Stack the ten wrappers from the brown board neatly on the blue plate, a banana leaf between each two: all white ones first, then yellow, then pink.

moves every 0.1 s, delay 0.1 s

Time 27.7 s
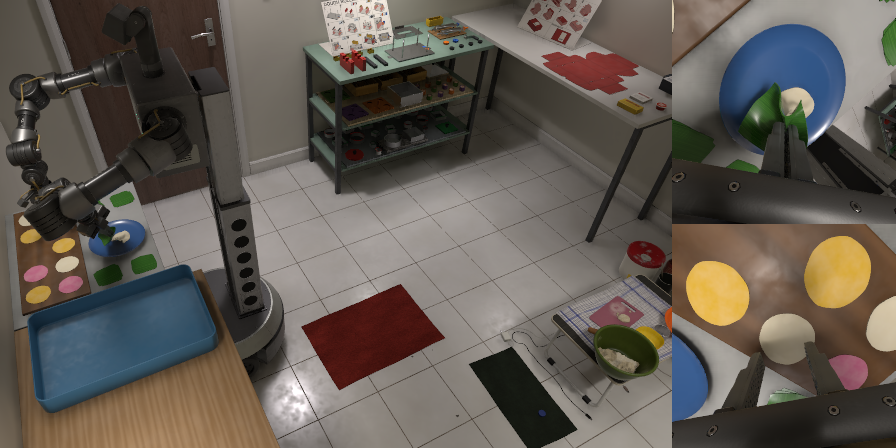C543 R247834614501600500404501526047e240732665 L304831593516591537534460585003e314742515

R500500500
hold
hold
hold
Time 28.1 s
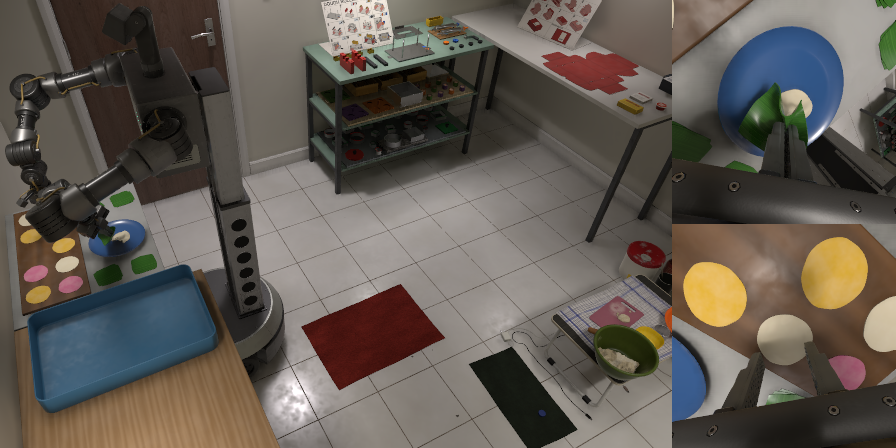C543 R247834614500600500404500526047e240732666 L304831593515591538533459585003e314743514

L500500500
R506500499500496500464 L502500497e501496497
R516500496500489500500 L504500492
R528500493500483500500 L508499485
R539500490500481500500e507497479 L512499478
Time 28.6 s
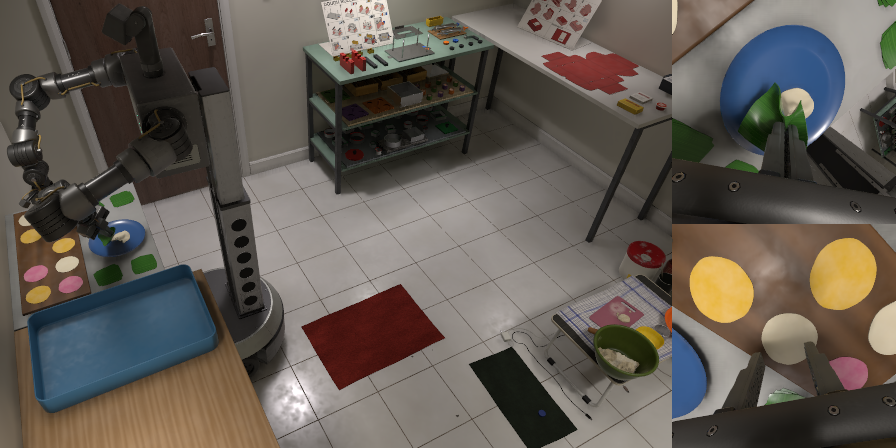C543 R250834614500600500402500519040e240732664 L304831591515591538533459585003e315742513

R547500487500481500500 L513499474
R551500486500481500500 L514500473
R552500487500481500500 L514499472
R552501488500481500500 L514499472
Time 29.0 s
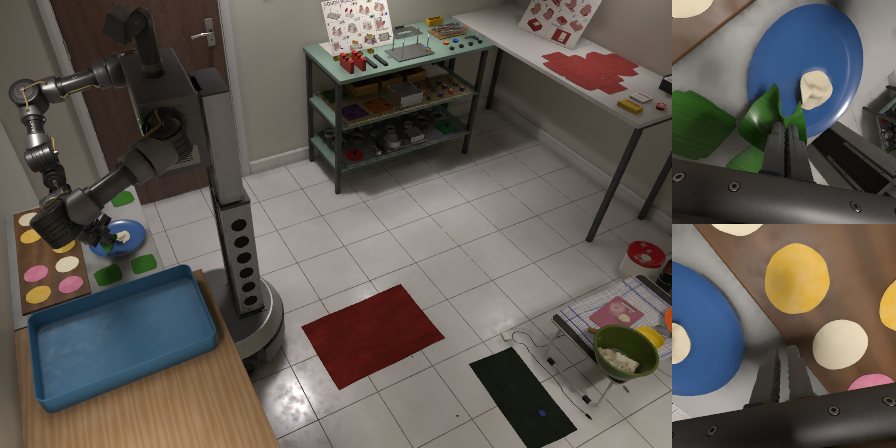C543 R268834608500600500400500491011e244732654 L309831581515591538533459585003e323740505

R551501487500482500500 L514499473e523492481
R552501486500482500500 L514499473e523491482
R550501487500481500500 L514499473e524492483
R547501488500481500500 L513499475e523494485
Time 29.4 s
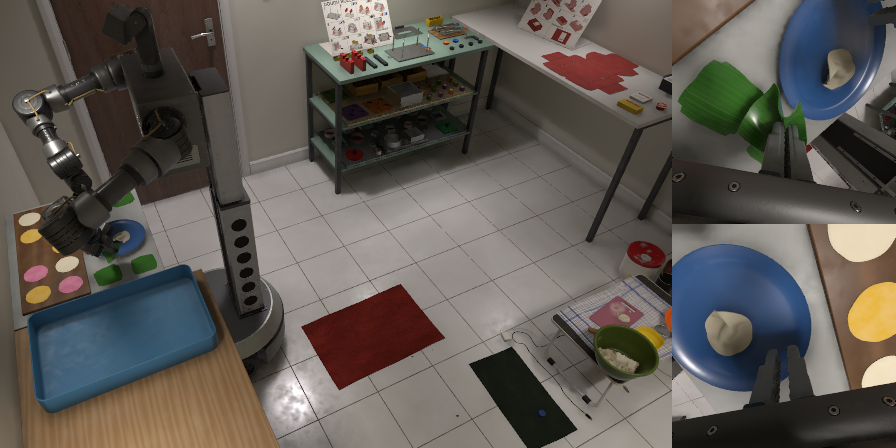C543 R293835602500600500408500461011e256735636 L316830568515591539533459585003e336737495

R540501490500481500500 L511499479e519494488
R529501493500482500500 L508499485
R517500496500486500500e512504489 L504499491
R507500499500493500500
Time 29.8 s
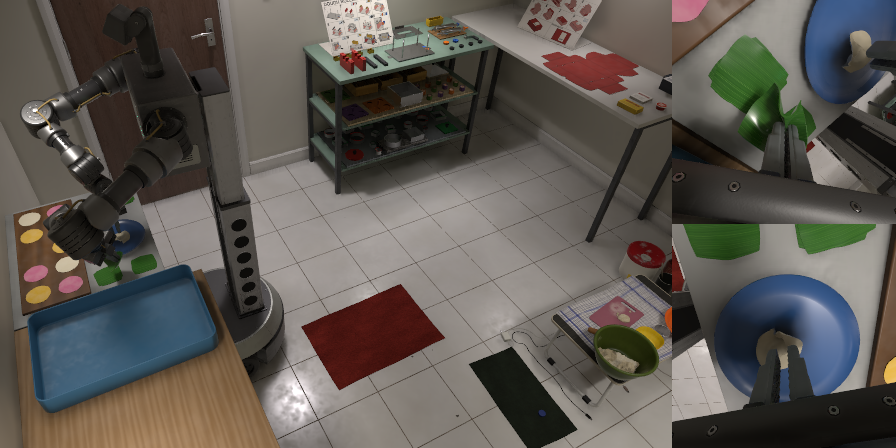C543 R308835598500600500420500440011e263736627 L320830560515591539533459585003e341735491

L500500499
hold
hold
hold
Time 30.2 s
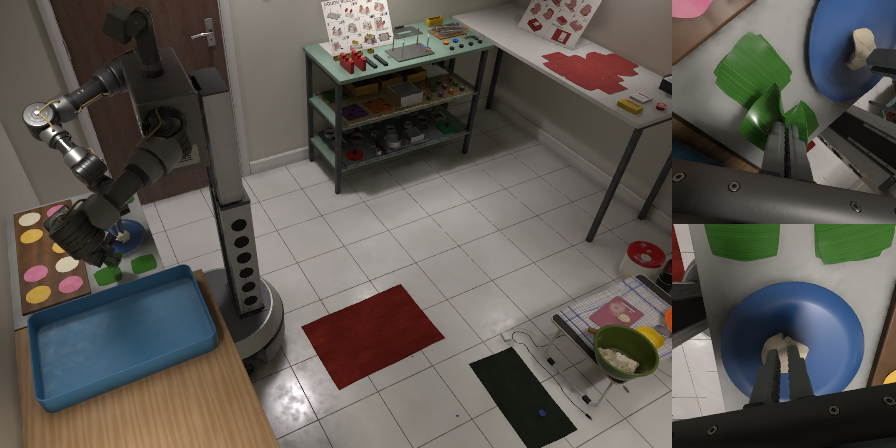C543 R309835598500600500424500435011e264737627 L320830559515591538533459585003e342735491

R499501503500493500500
R498503506500485500500
R497506508499482500500e495507507
R497508509499482501500e494514510
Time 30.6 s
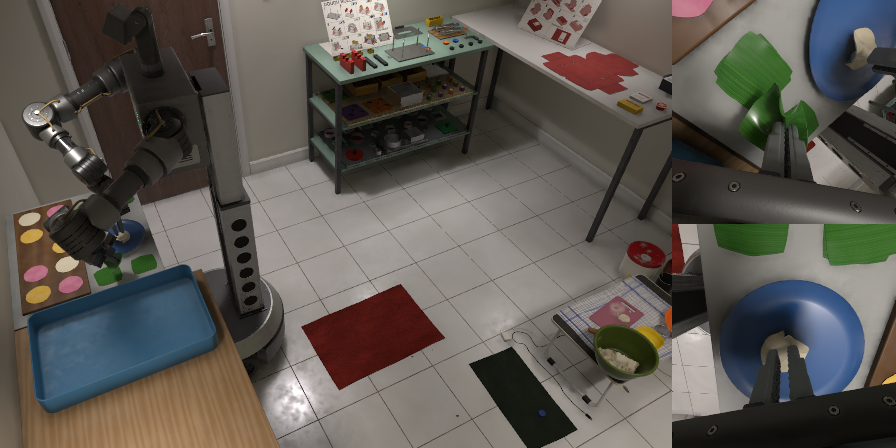C543 R309836599500600500431500427011e264737627 L320830559515591538533459585003e342735491

R497510507499482501500e497515508
R499512503499481501500
R499513501499482500500e500513505
R500513500499483500500e500517507
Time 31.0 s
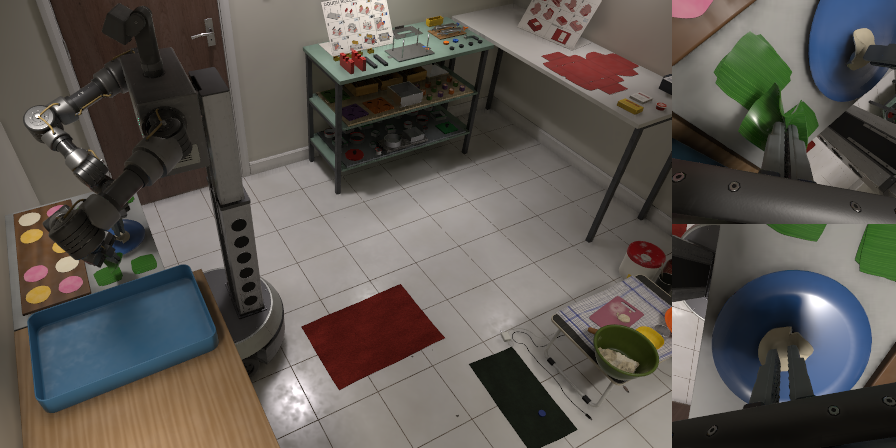C543 R308840602499600498453498411011e263743630 L320830559515591538533459585003e342735491

R500511501500490500500e501515505
R500508500500496500500
R500505500
R500504500
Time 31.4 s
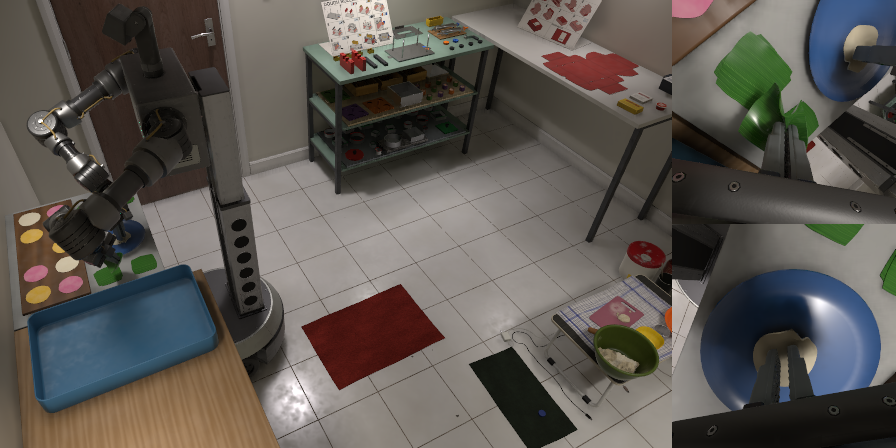C543 R308845602499600498468498405011e263748632 L320830559515591538533459585003e342735491

hold
hold
R500501500500500500497
hold
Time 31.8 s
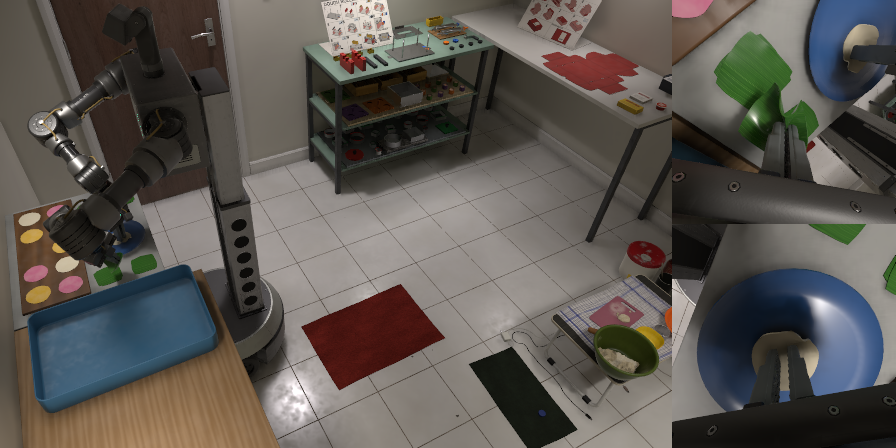C543 R308846602499600498469498405011e263749632 L320830559515591538533459585003e342735491

R500500500500500500509
hold
hold
hold
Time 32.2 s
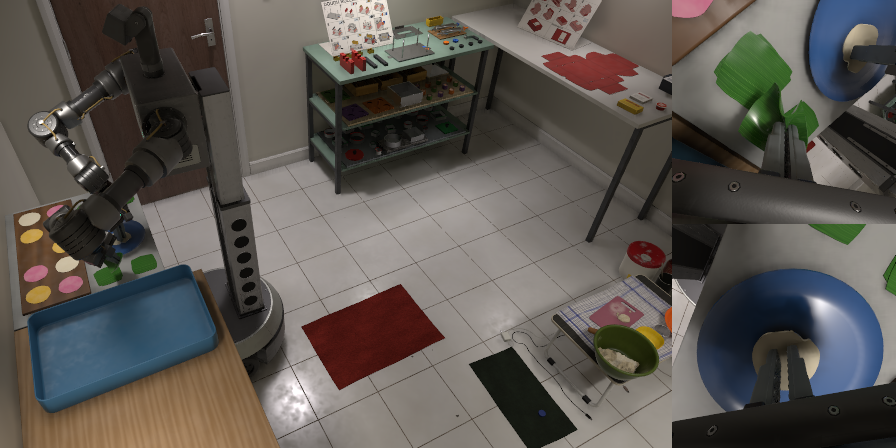C543 R308846601499600498469498405010e263749632 L320830559515591538533459585003e342735491

hold
R501498499500506500509
R501496497501512500500
R502497493501515500500
R502499491501516500500
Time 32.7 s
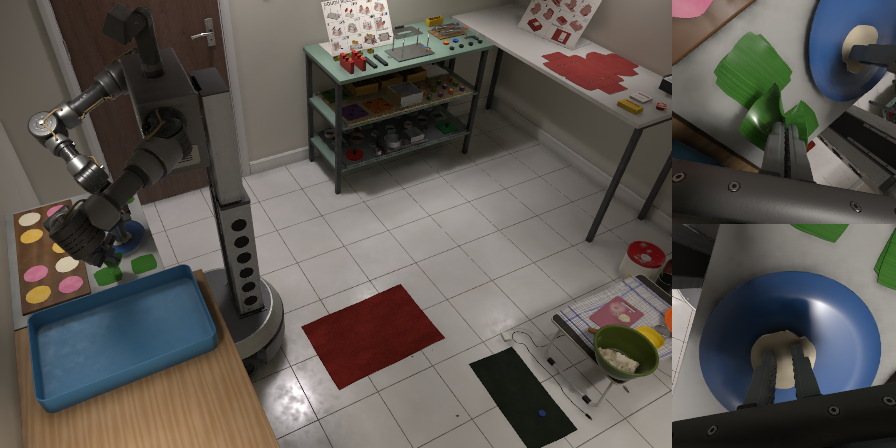C543 R308845601499600499458499409019e263749632 L320830559515591538533459585003e342735491

R502501492501517499500
R501503495501516499500
R500504499500509500500
R500503500500503500500
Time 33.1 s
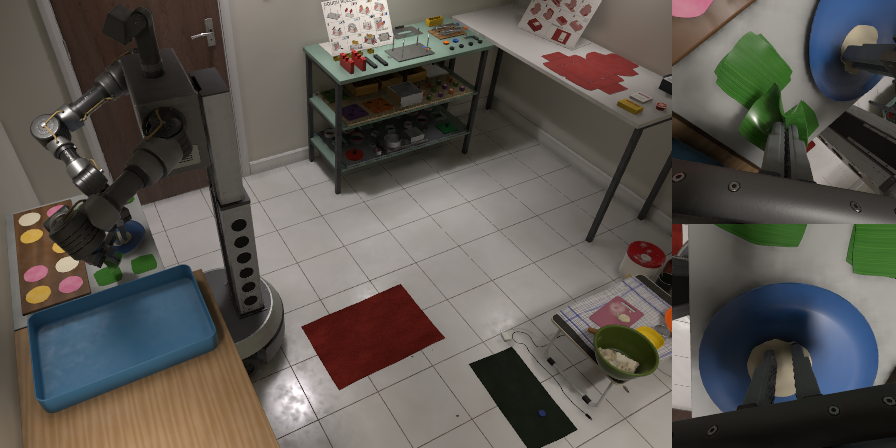C543 R309846598500600500438500421019e265751631 L320830559515591538533459585003e342735491

R500502500
hold
hold
R497492501 L499500503
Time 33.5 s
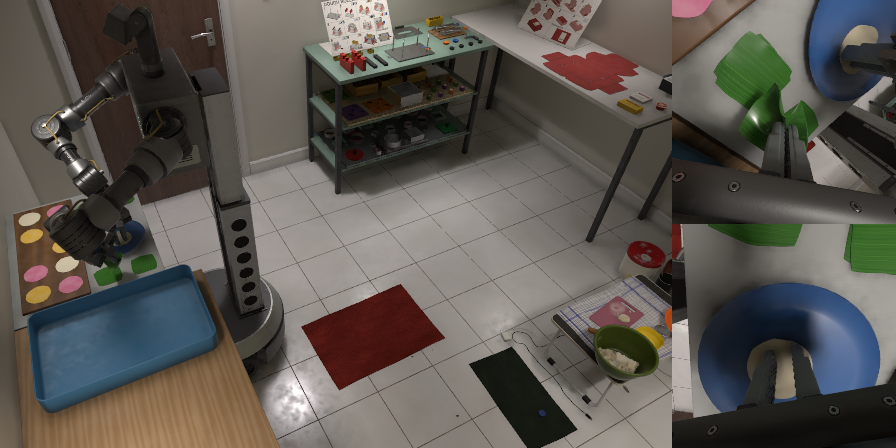C543 R309846598500600500438500422019e265751631 L320830559515591538533459585003e342735491

R493482502500501500528 L497500507
R482476505500509500500 L495500510
R471476508500518500500e478472514 L494500512
R461480511500522500500e474469520 L493500514
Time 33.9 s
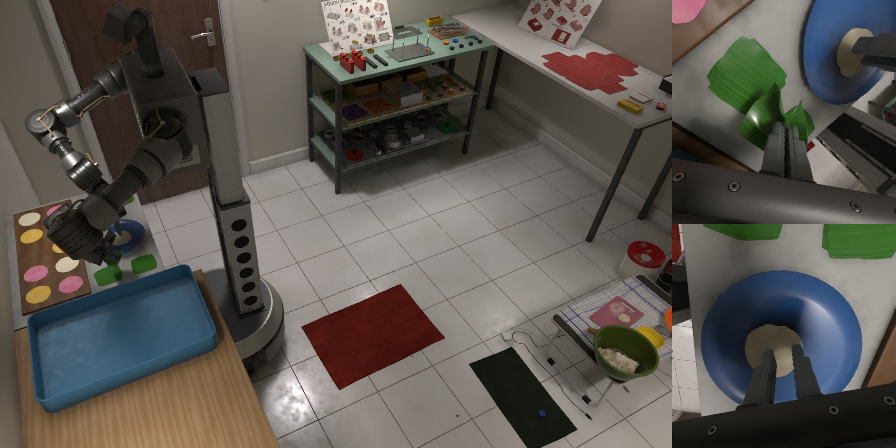C543 R304838599500600500431500428027e262747633 L319830562515591538533459585003e340736492

R455485512500522500500e474476526 L493500514
R453491512500522500500 L493500514
R453494512500522500500 L493500514
R452497513500523500500 L494500515
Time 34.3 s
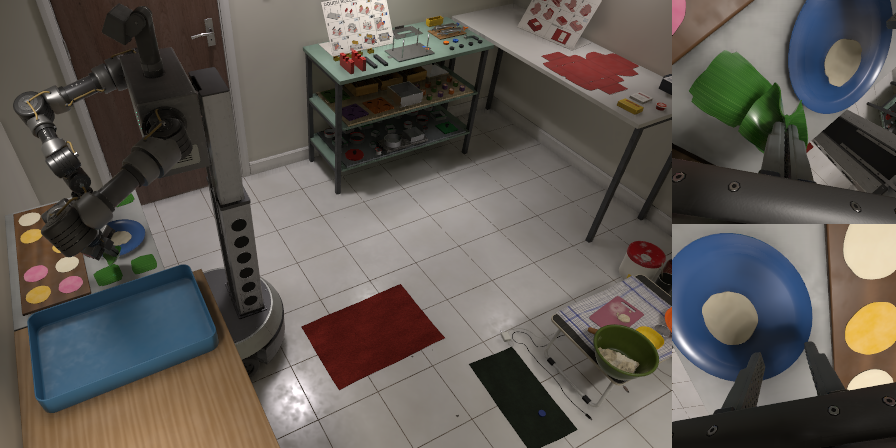C543 R285833604500600500411500454047e251737643 L316830568515591538533459585003e335737495

R452499513500523500500 L494500515
R452501513500522500500 L494500514
R453502513500522500500 L493501514
R455503512500522500500 L493501514
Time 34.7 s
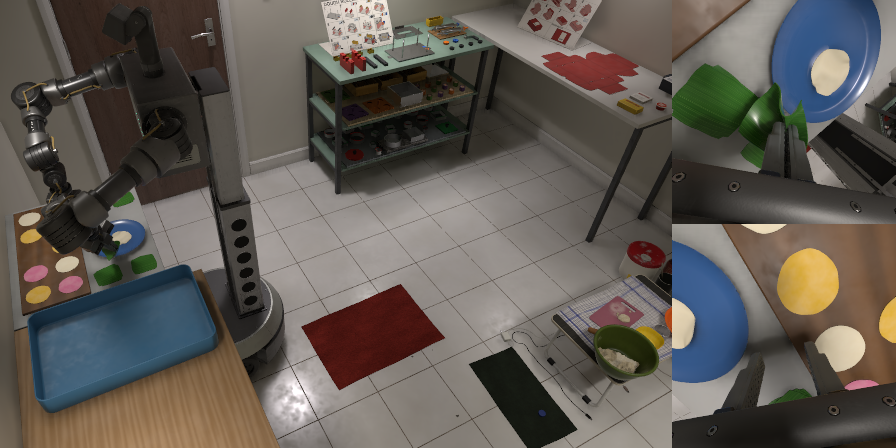C543 R264832610500600500401500486047e243736658 L314830574515591538533459585003e330738499

R460504510500522500500e494499517 L494500514
R469503508500522501500 L494500514
R478502506500521501500 L494500514
R489502503500513500500 L494501514
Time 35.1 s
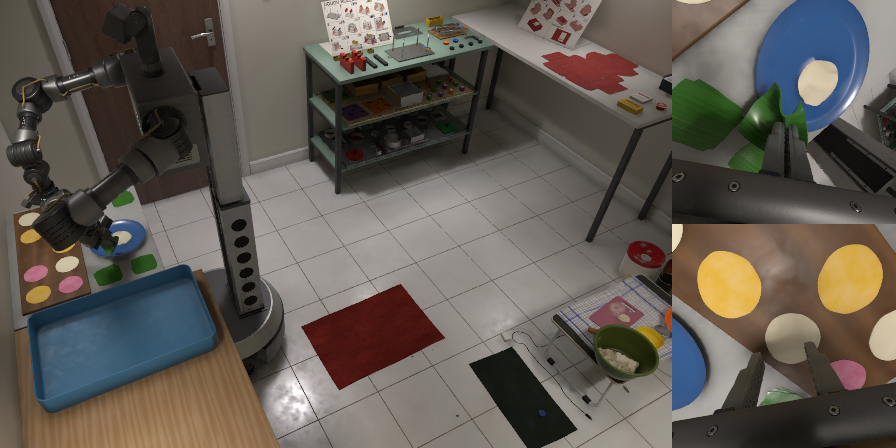C543 R249834614500600500402500519047e240736666 L311830580516591538533459585003e325740503

R496501501500505500500 L493500514
L493500515
L494501514e488500511
L494501514
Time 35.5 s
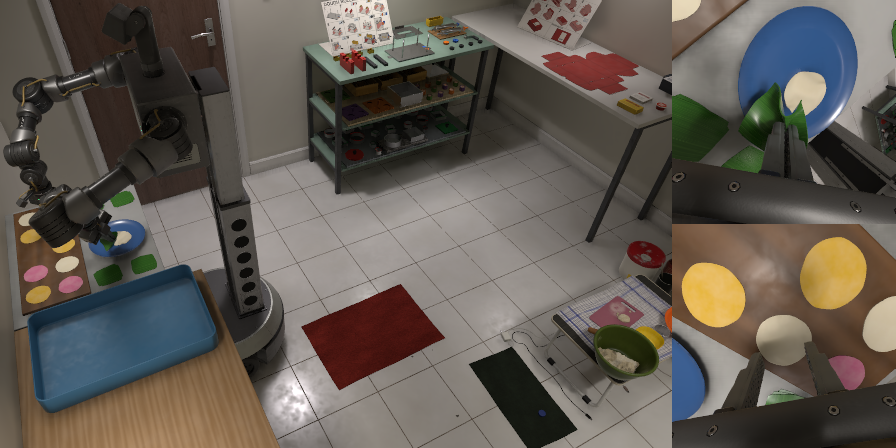C543 R247834614500600500404500527047e240737668 L308830586516591538533459585003e320741508

L494500514
L494500514
L495501512
L496501509
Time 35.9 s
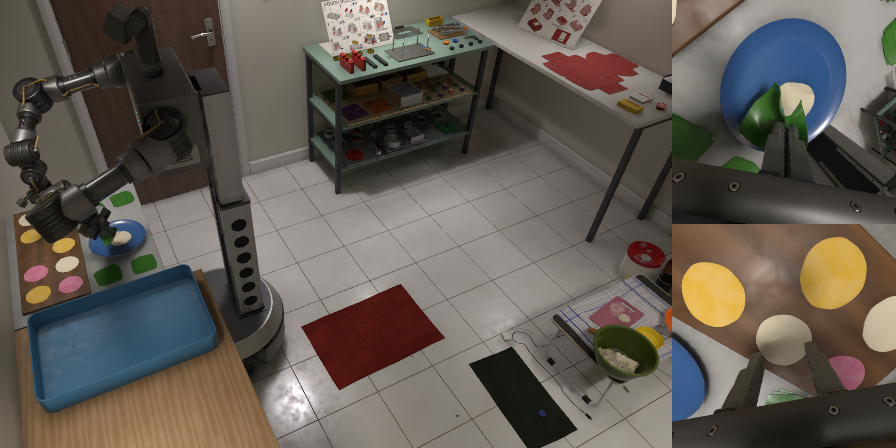C543 R247834614500600500404500527047e240737668 L305831592515591538533459585003e315742513

L497501506
hold
hold
L500500500
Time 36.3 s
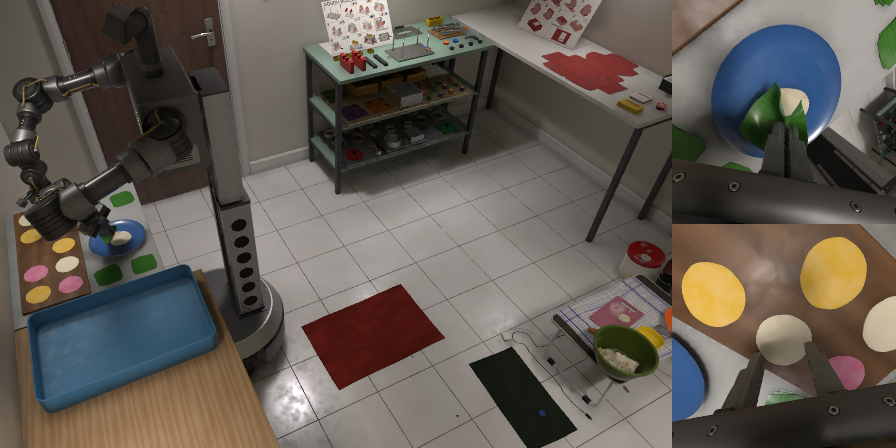C543 R247834614500600500404500526047e240737668 L304831594515591538533459585003e313743515

hold
L501501502
R500504500 L504510511
R500509500 L508519520
R500513500 L509520523
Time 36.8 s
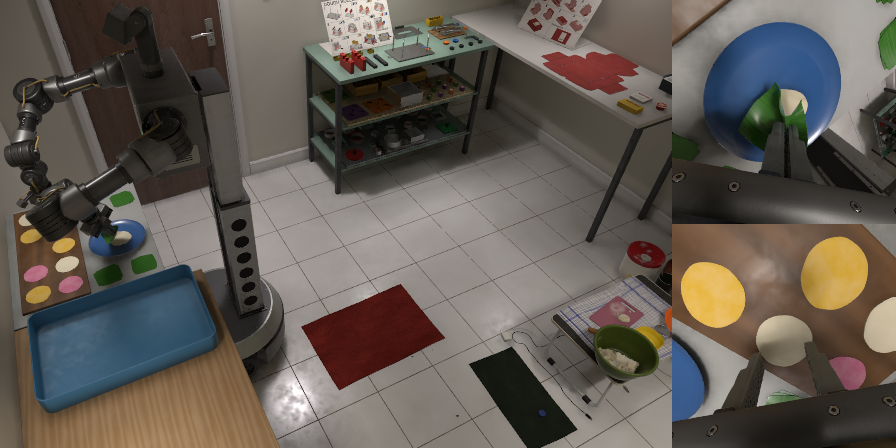C543 R247836614500600500404500527047e241738667 L306835599516591538533459585003e312747519

R500513500 L508516520499500501500
R501512500 L505514513493500503500
R501511500 L502513505486500506500
R500509500 L500511501482500507500e475495539
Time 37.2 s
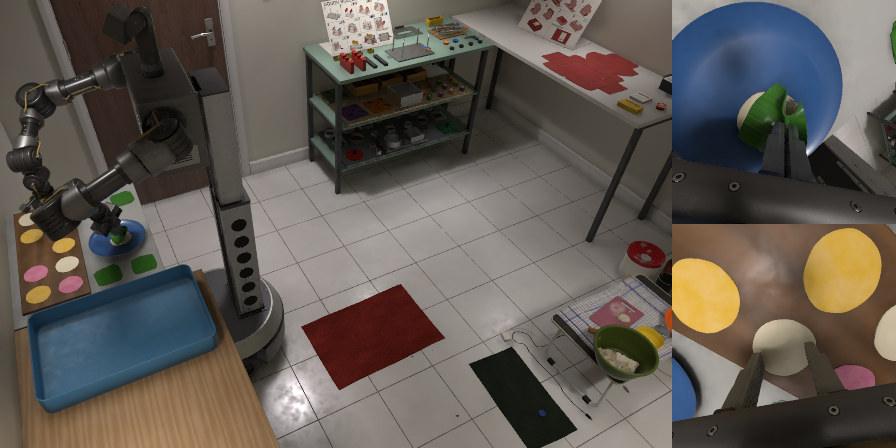C543 R247841614500600500404500527047e241741667 L308841604513594532534465587003e310752525

R500507500 L500510500482500507500
R500506501 L500509499482500507500
R500505500 L500507498483500507500
L499504498489500504500
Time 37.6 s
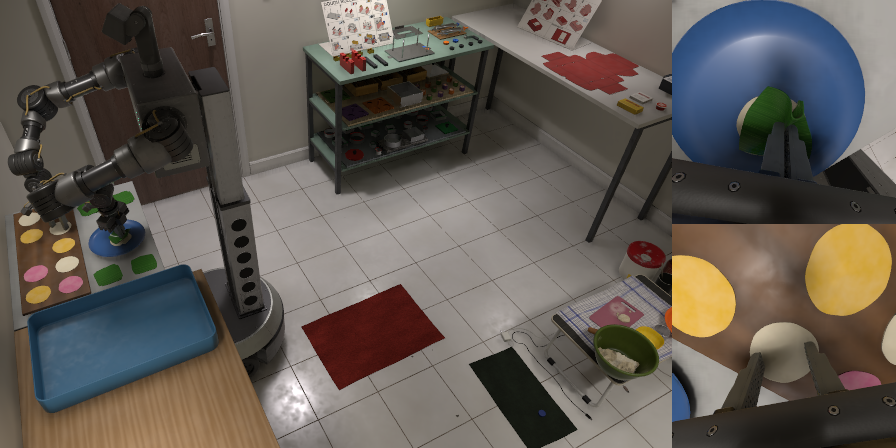C543 R247844614500600500404500526047e242744666 L308845604503600507536493593003e300751542

R500501500 L499502499
L499501499499500500500
L500501499
hold
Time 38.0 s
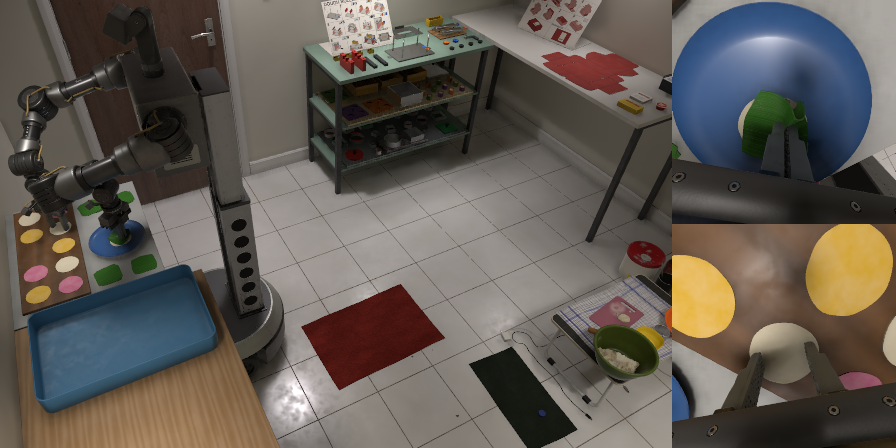C543 R247844614500600500404500526047e242744666 L308846604500600500537500593003e298750550

R500501500500500500490 L500501500500500500525
R500501500500500500490 L500502499
R500501501500500500490
R500501501500500500490
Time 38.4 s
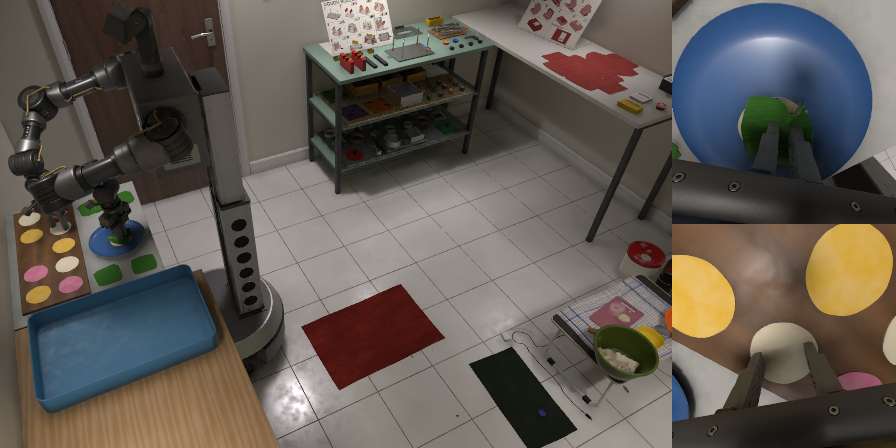C543 R247844614500600500404500526037e242744666 L308846604499600500537500593027e297750550

R500501501500500500490
R500501501500500500490
R500501500500500500490
R500501500500500500490
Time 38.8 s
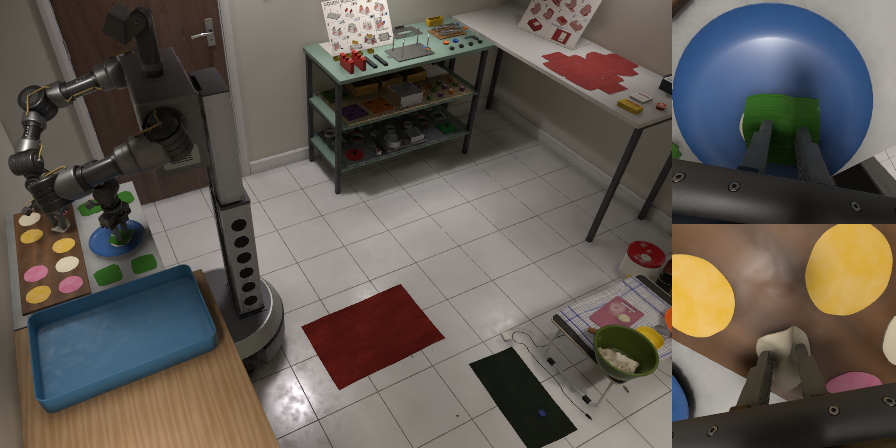C543 R247844615500600500404500526021e242744667 L308846604499600500537501593027e297750550

R500501500500500500491
R500501500500500500491
R500501500500500500495
hold
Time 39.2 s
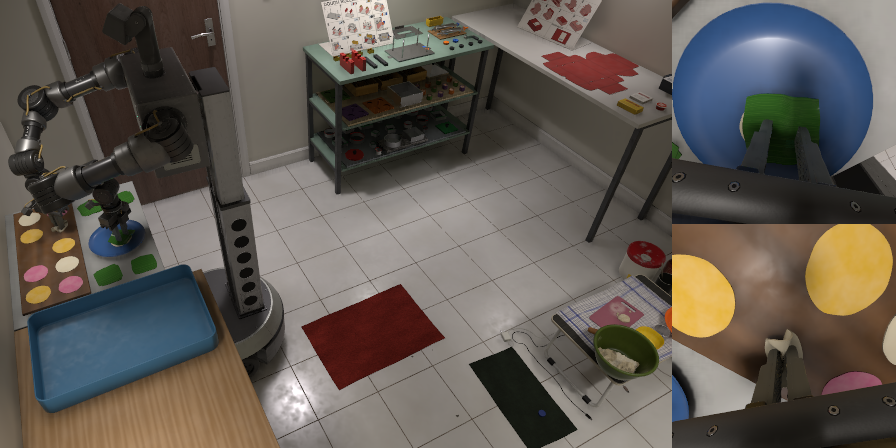C543 R247844614500600500404500526004e242744667 L308846604499600500537501593027e297750550

hold
R502492500 L501492497
R504483500 L501482492500501499500
R511475498500500500490e496482499 L501477480500506499500
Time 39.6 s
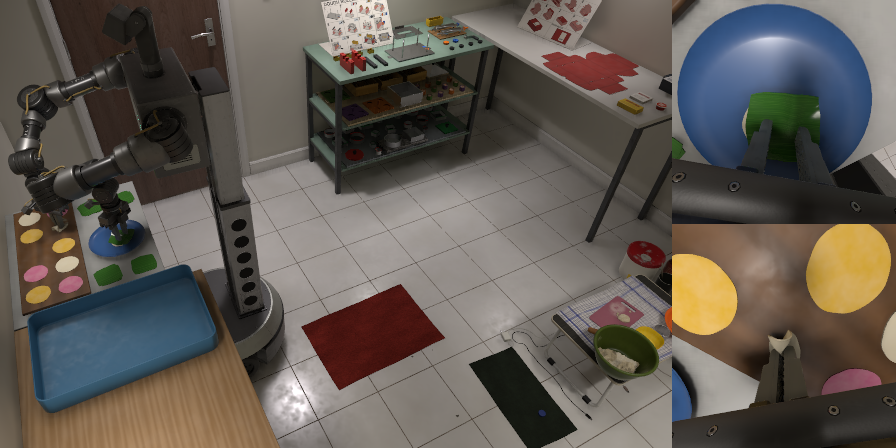C543 R247842615500600500404500527004e242743667 L308843603500600500537500593028e297749550

R520472496 L502478466500511500500
R530475493 L504484455500514500500
R536481492 L504491450500515500500e518482451
R539488492e505494481 L503498449500515500500e524487450
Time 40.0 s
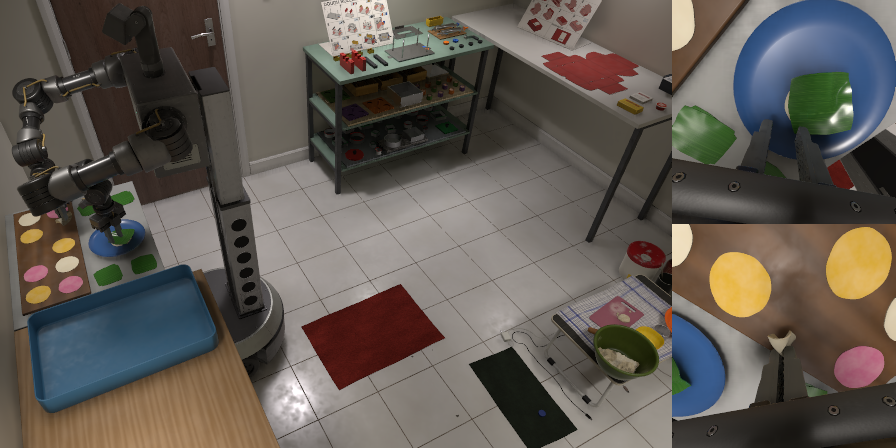C543 R257832613500600499404500526003e241737666 L309835588500600500552500586028e300741537

R540492492e507490475 L503501450500514500500e529490451
R542495493e510493473 L503503452500514499500e531493454
R542498493e512501474 L503504456500514500500e530494462
R542500492e514503472 L502504466500515500500
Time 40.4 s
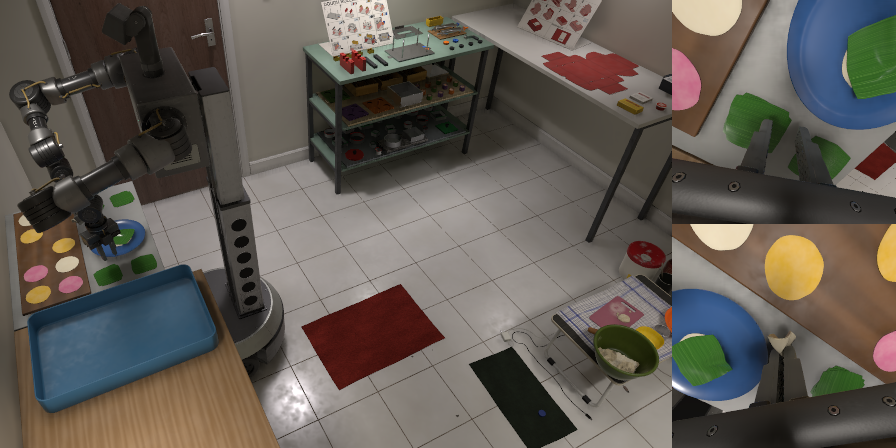C543 R274828609500600500404500527003e244734656 L310836567500600500568500573028e311736516

R542501492e517496467 L501503477500514500500
R542503493e519498467 L500501488500508500500
R541504492e520505470 L500500496500503500500
R539504493
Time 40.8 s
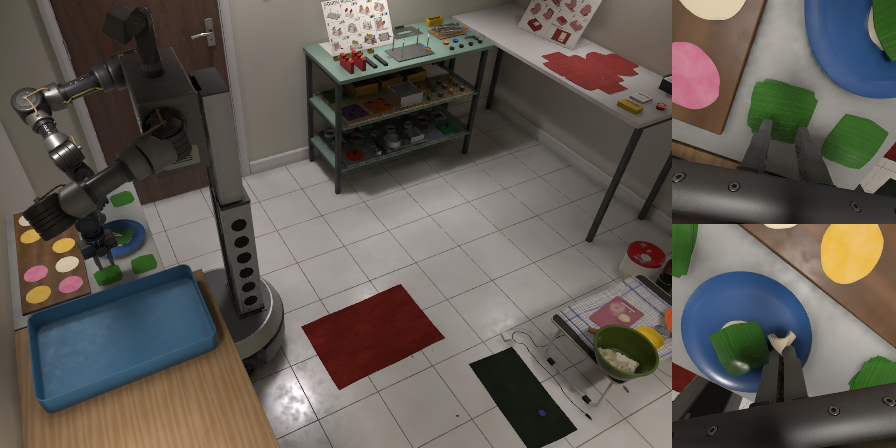C543 R292829606500600500404500527003e250733643 L310837558500600500579500561028e319734507

R536504494
R528503495 L500500501
R519503496
R510502498
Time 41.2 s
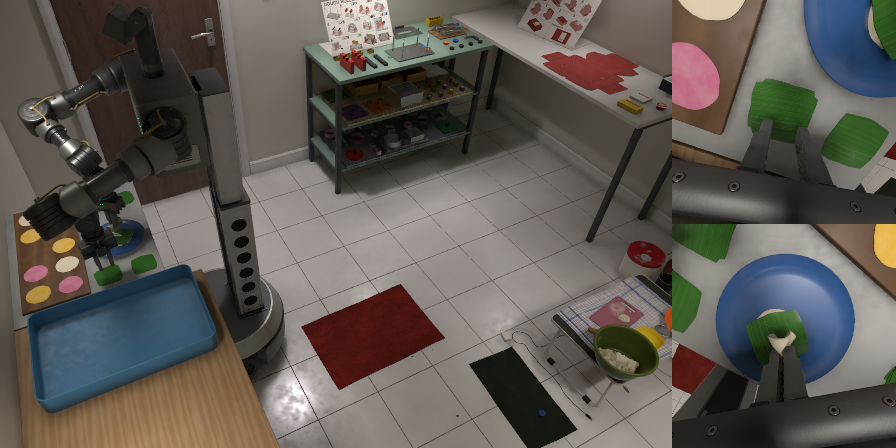C543 R307831603500600500404500526003e260738632 L310837558500600500579500561028e319735507

hold
hold
hold
R500510500 L500508501500498500500
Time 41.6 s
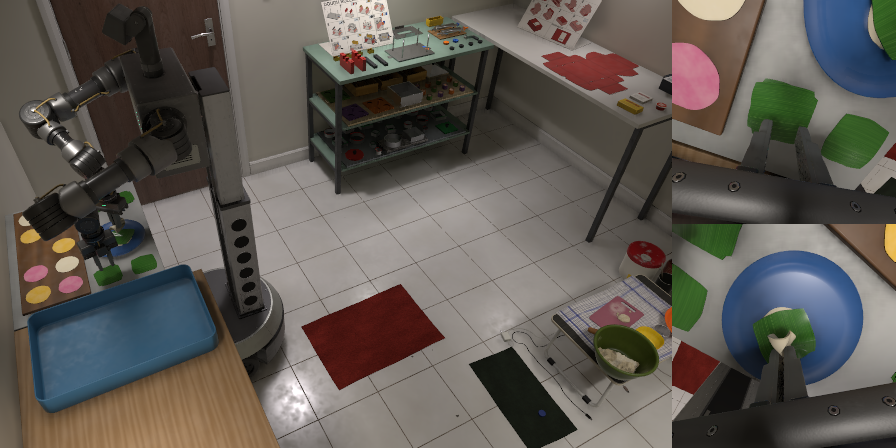C543 R308831603500600500404500526003e260738631 L310837558500600500579500561028e319735507

R500520500 L500515501500496500500
R500524500 L500518501500496500500
R499523500 L499516501500496500500
R500518501 L500513501
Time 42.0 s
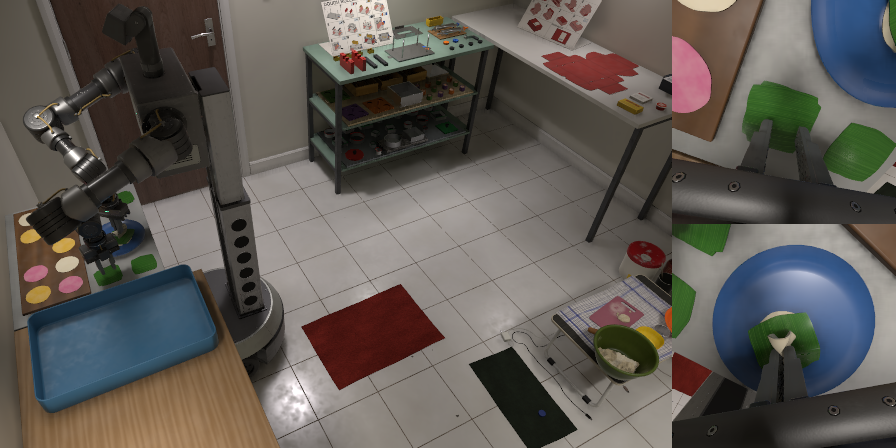C543 R308839603500600500404500526003e261744632 L310843559500600500576500565028e319739508

R500513500500500500510 L500509500
R500510500500500500508 L500507500
R500508500 L500505500
hold
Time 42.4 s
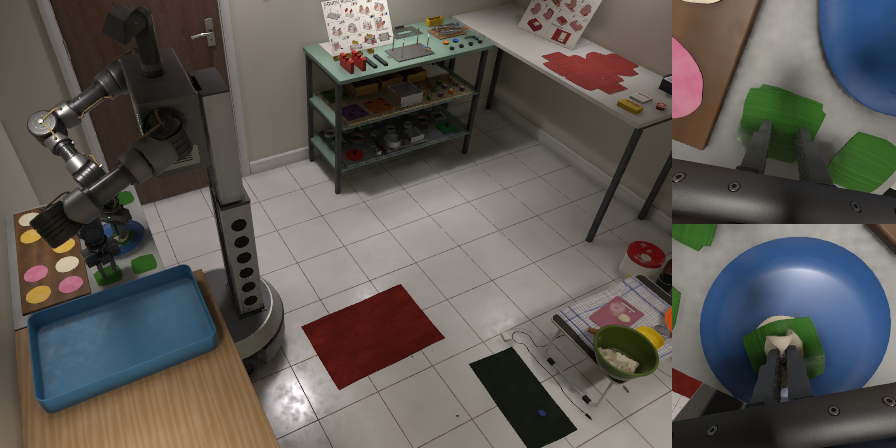C543 R307845603500600500404500526011e262749633 L310847559500600500575500566028e320743508

L500501500
R500501500
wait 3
R500501500500500500536 L501501499500500500490
R500502500 L501501499500500500490
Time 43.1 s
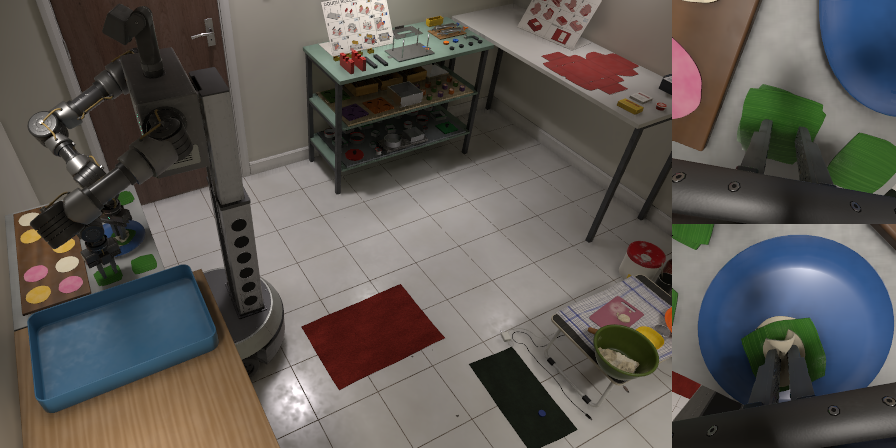C543 R308845603500600500404500526011e262749633 L310847559500600500575500566028e320743508

L501501499500500500490
L501501499500500500490
L501501500500500500491
L500501500500500500492
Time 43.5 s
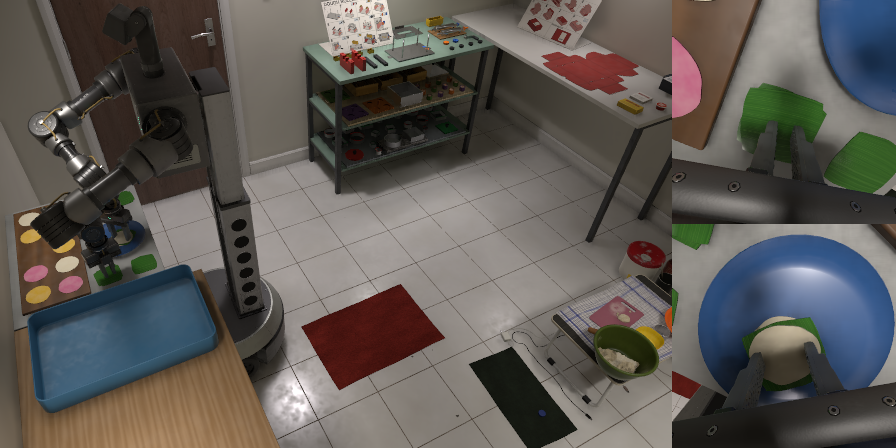C543 R308845602500600500404500526047e262749633 L310847558500600500575500566010e320743508

hold
L500501500500500500495
hold
hold
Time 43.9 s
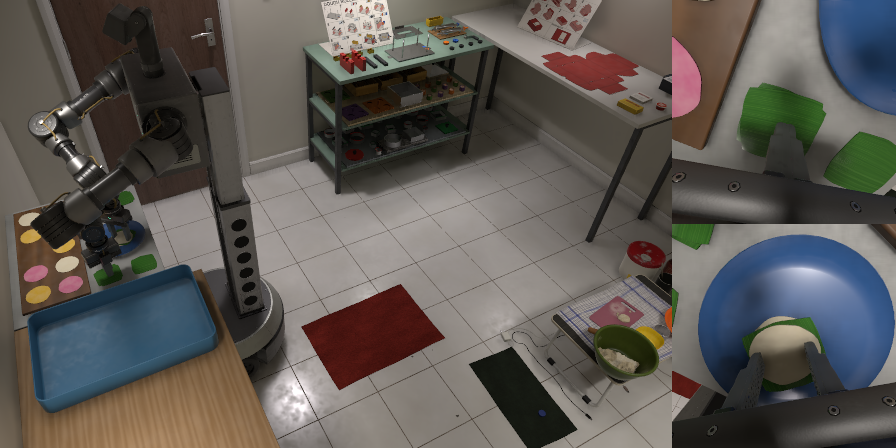C543 R308845602500600500404500526047e262749633 L310847559500600500575500566000e320743508

R495492502e496490500 L500498500
R488482503 L500495500500500500536
R475477506 L500492500
R463478509 L500489500
